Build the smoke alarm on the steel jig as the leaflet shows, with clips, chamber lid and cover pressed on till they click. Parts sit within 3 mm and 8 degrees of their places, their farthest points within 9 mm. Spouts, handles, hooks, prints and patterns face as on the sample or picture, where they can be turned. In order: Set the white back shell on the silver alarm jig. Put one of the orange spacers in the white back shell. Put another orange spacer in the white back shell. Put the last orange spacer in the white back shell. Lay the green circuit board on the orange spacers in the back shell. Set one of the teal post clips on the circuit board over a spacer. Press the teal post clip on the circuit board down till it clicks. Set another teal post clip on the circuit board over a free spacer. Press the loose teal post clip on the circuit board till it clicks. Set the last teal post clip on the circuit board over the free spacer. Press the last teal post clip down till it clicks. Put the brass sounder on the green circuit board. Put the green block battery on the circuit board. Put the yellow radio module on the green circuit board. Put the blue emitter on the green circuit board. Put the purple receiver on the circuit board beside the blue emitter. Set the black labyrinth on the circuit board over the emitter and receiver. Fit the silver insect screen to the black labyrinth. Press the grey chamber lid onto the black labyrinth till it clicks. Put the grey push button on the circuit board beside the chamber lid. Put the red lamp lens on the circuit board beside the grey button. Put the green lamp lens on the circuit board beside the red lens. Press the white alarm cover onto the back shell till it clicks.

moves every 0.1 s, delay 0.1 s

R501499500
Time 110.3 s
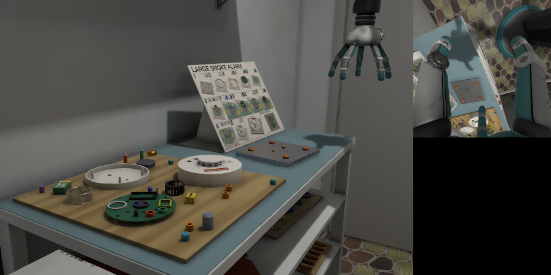C513 R621521557500600500471500404158t500410647i585472647m553573647r447573647l415472647e661376510

B501502500
B504507499
B509514498
B514522497
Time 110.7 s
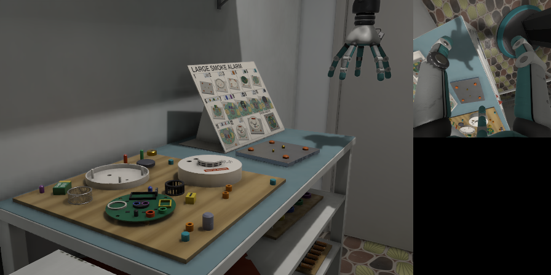C513 R620521556500600500471500404158t500410647i585472647m553573647r447573647l415472647e660376509

B518529497
B521535496
B524540495
B528545494
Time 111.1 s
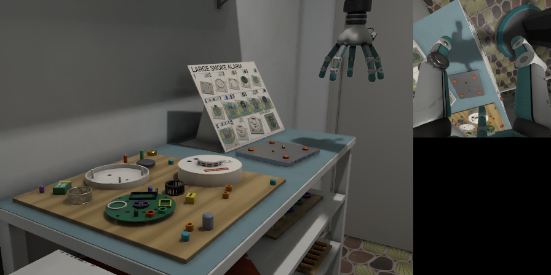C513 R609521546500600500470500405158t500410647i585472647m553573647r447573647l415472647e650376501

B531550494
B533554493
B535557493
B536559493
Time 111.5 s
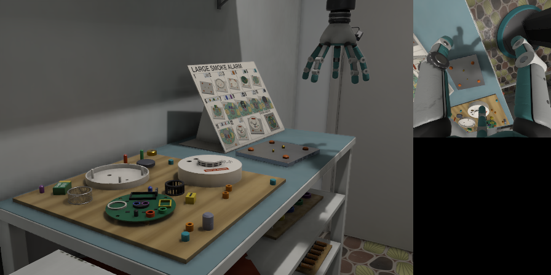C513 R592521531500600500468500405158t500410647i585472647m553573647r447573647l415472647e632376485

B537560493
B538560492
B538560492
B536559493
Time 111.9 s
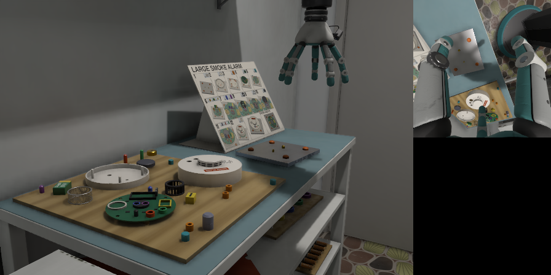C513 R570521514500600500466500406158t500410647i585472647m553573647r447573647l415472647e609376467

B535557493
R502499499 B533554493
B531551494
B528546495
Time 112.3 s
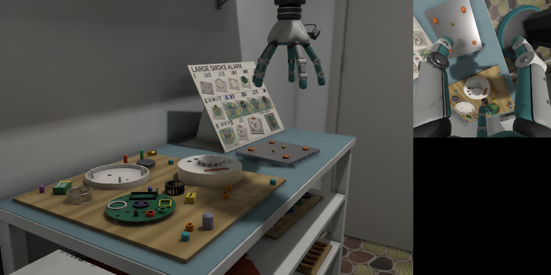C513 R549521498500600500464500407158t500410647i585472647m553573647r447573647l415472647e587376450

B525541495
B522535495
B518529496
B513522497
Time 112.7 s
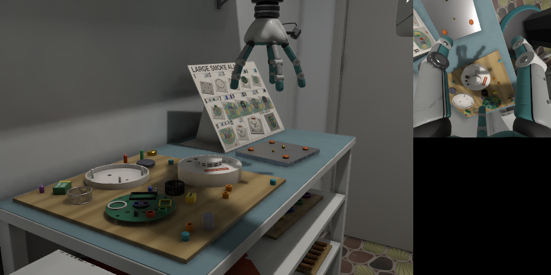C513 R535520487500600500462500407158t500410647i585472647m553573647r447573647l415472647e571376438

B509515498
B505508499
hold
hold
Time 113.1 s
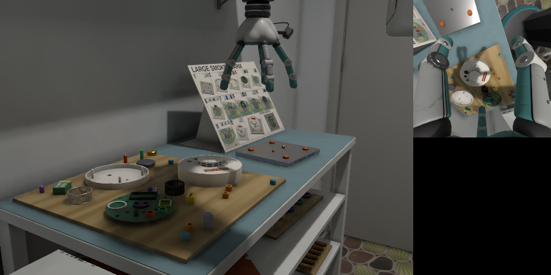C513 R530520483500600500462500408158t500410647i585472647m553573647r447573647l415472647e565376433

hold
hold
hold
hold
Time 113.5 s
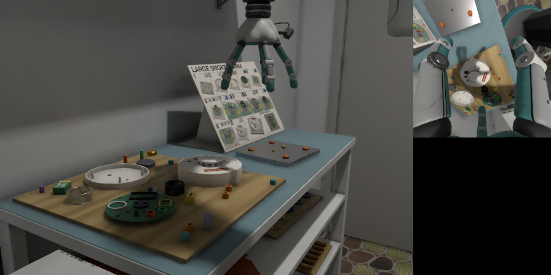C513 R530521484500600500462500408158t500410647i585472647m553573647r447573647l415472647e565376433

hold
hold
R501501499
R501506500e500507500
R501513500e500514500
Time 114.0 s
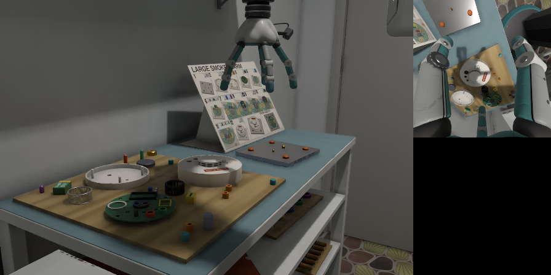C513 R530521483500600500462500408158t500410647i585472647m553573647r447573647l415472647e565376433

R501519499e500520500
R501524499e499523502
R501526499e498524503
R501522500e499522501
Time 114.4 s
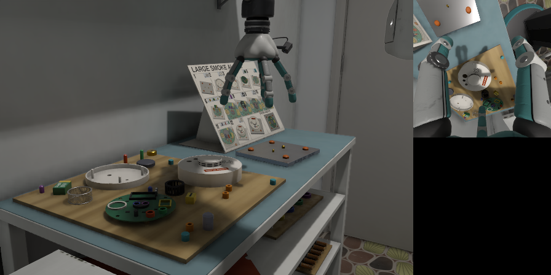C513 R530531483500600500462500408158t500410647i585472647m553573647r447573647l415472647e564384434

R501519500e500520499
R501518499e501520499
R501520499e500521500
R501520499e500521500
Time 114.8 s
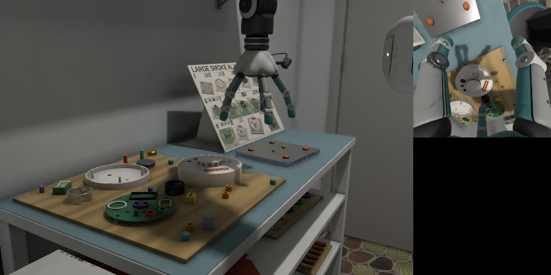C513 R530540484500600500462500408158t500410647i585472647m553573647r447573647l415472647e564394434

R501520500e500521500
R501519499e500520499
R501519499e501520499
R501515499e502518497
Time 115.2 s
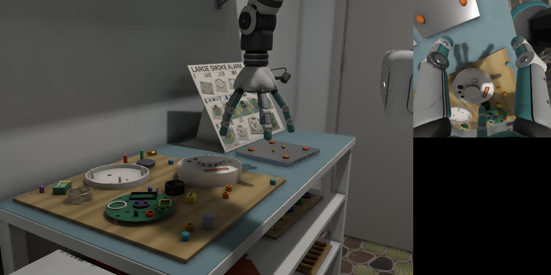C513 R530549483500600500462500408158t500410647i585472647m553573647r447573647l415472647e564403434

R501509500e503513497
R501502500
hold
hold
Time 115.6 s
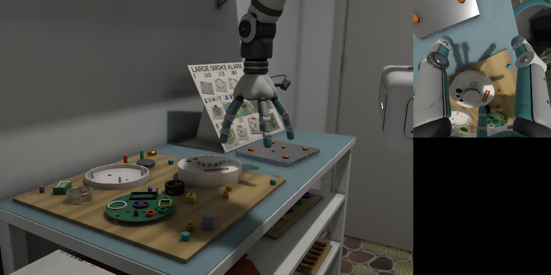C513 R530552484500600500462500408158t500410647i585472647m553573647r447573647l415472647e565408433

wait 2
Ri501500499l499500499
Ri508498496l492498496
Ri516495491l484495491
Ri520493489l480493489
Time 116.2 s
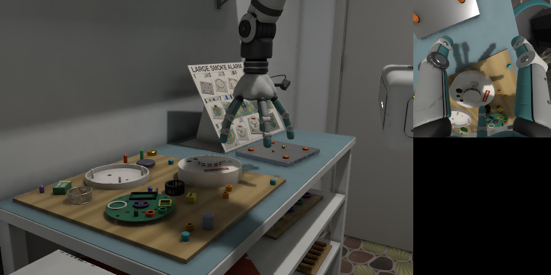C513 R530552484500600500462500408158t500410647i587472646m553573647r447573647l413472646e565408433

Ri518494488l482494488
Ri514495489l486495489
Ri506498494l494498494
Ri503499498l497499498
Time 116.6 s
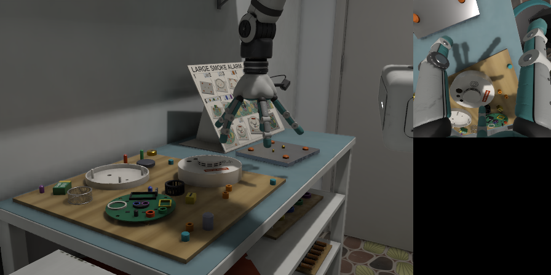C513 R530552484500600500462500408158t500410647i608465634m553573647r447573647l392465634e565408433

hold
R500497499i504499496l496499496
R496493499i504499496l496499496
R487490497500499500500i503499497l497499497
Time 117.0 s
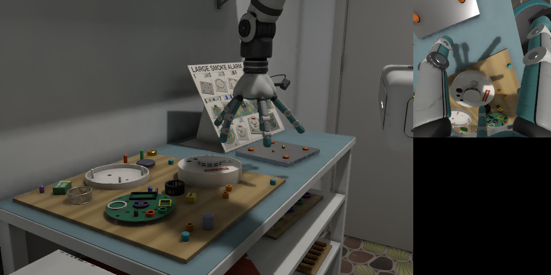C513 R530552483500600500462500408158t500410647i610464631m553573647r447573647l390464631e565408433

R473489495500498500500
R460491493500497500500
R450494492500497500500
R446497492500496501500
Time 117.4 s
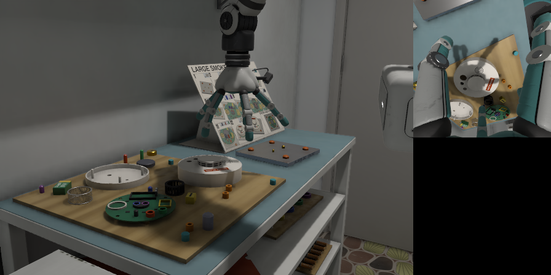C513 R516548481501600500465500406158t500410647i612463629m553573647r447573647l388463629e561408431

R445498492500496501500
R446499492500496500500
R446499491500496501500
R445499491500496501500
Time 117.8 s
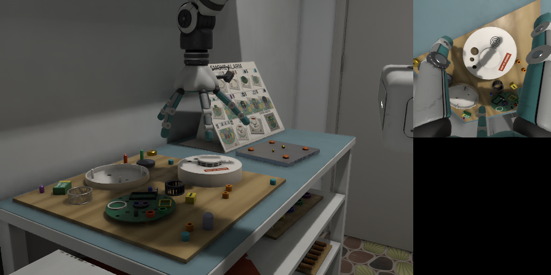C513 R492547478501600500470500405158t500410647i612463629m553573647r447573647l388463629e550414430

R445499492500496501500
R446501492500496501500
R446504492500496501500
R449510492500496501500
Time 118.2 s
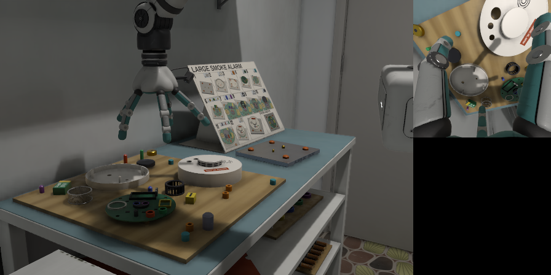C513 R468548474501600500476500403158t500410647i612463629m553573647r447573647l388463629e538423429

R453520493500496501500
R462527494500496501500
R476531497500497501500
R489528499500498501500
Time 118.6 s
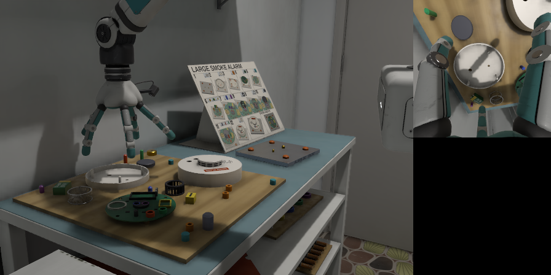C513 R449557471501600500482500402158t500410647i612463629m553573647r447573647l388463629e526438429

R497520500
R500511500
hold
hold
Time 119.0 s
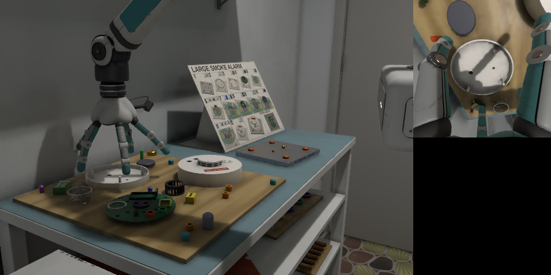C513 R447565471500600500483500401158t500410647i612463629m553573647r447573647l388463629e522446430

hold
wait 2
R502498500
R503498500
hold
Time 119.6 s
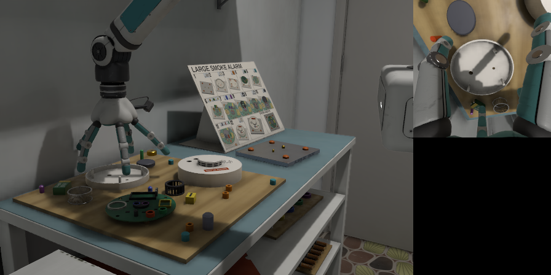C513 R447565471500600500483500401158t500410647i612463629m553573647r447573647l388463629e522446430

hold
hold
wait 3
R500504501
R500510501
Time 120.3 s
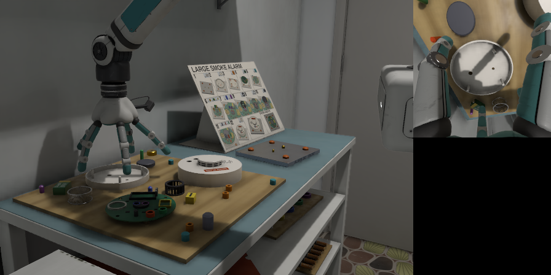C513 R447565471500600500483500401158t500410647i612463629m553573647r447573647l388463629e522446430

R501515500
R501516500
R501514500
R501510500
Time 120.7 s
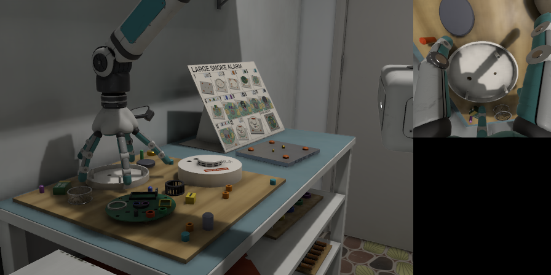C513 R447572471500600500483500401158t500410647i612463629m553573647r447573647l388463629e521450431

R501505500
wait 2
Rt500502500m499499500r501499500
Rt500505500m497496500r503496500
Rt500505500
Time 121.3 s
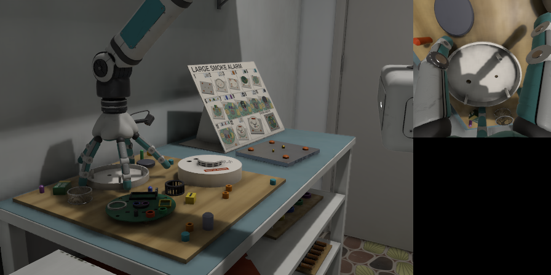C513 R447574471500600500483500401158t500412647i612463629m552571647r448571647l388463629e520452431

Rt500504500m497496500r503496500
Rt500503500m498497500r502497500
Rt500503500m498497500r502496500
Rt500503500m498497500r502497500
Rt500503500m498497500r502497500
Rt500499500m500501500r500501500
Rt500506502i498501502m497496502r504495502l502501502
Rt500514503i495502505m493490503r508490503l505502505
Rt500519503i494502505m489485503r510486503l506502505
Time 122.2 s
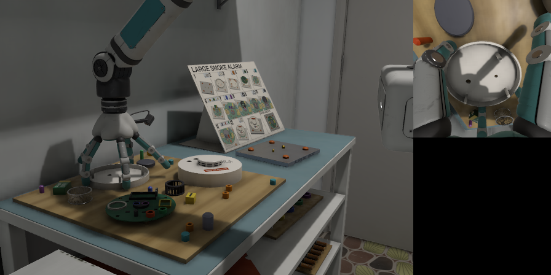C513 R447574471500600500483500401146t500419647i612464630m548566647r453565647l388464630e520452431

Ri494502505l506502505
Rt500518502i494502505r510486502l506502505
Ri494502505m490486502l506502505
Ri494502504l506502504
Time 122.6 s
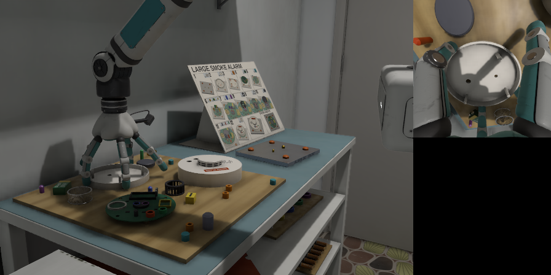C513 R447574471500600500483500401144t500420648i605466636m547565648r453564647l395466636e520452431

Ri494502504l506502504
R501498500i495501503l505501503
R501494500i494502504l506502504
R502487500
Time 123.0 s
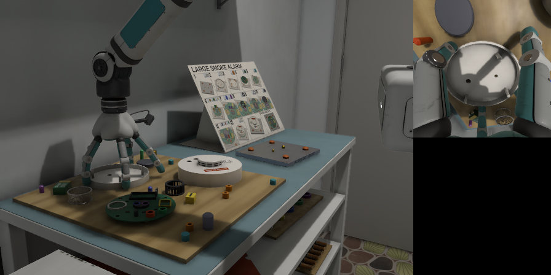C513 R447574471500600500483500401144t500420647i598468641m547564647r453564647l402468641e520452431

R507475502499502500500
R514467505499505500500
R527470510500511500500
R540480514500517500500
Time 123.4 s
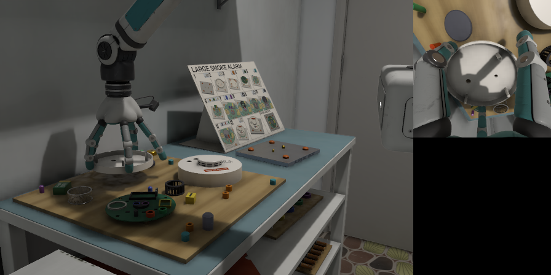C513 R451563472500600499478499403143t500420647i594470643m547564647r453564647l406470643e523444431

R546489517500519500500
R547494518500519499500
R548497518500519499500
R548498518500518500500
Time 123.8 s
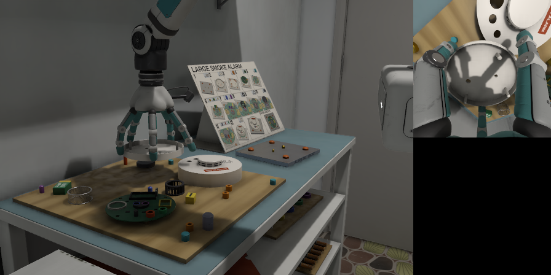C513 R470559480500600500451500413143t500419647i594470643m547564647r453564647l406470643e533432434

R548499518500518500500
R547499519500519499500
R547499521500519499500
R546499522500519500500
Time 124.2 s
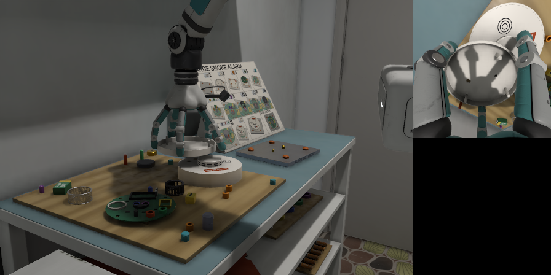C513 R490559488500600500429500430143t500419647i594470643m547564647r453564647l406470643e542425438

R545499523500519500500
R545499524500518499500
R544499525500518499500
R543499526500519500500
